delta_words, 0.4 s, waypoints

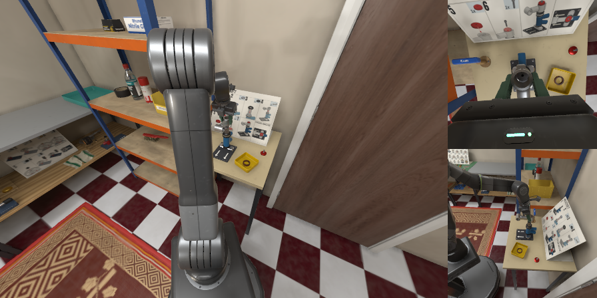R 13 418 687, 13 95 27, 89 0 -45, 39. Base. Camera 624, 0 67 74, 100 0 0

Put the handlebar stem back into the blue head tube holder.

R left 1 down 13 near 2 tipnear 1 close 10 B500500500
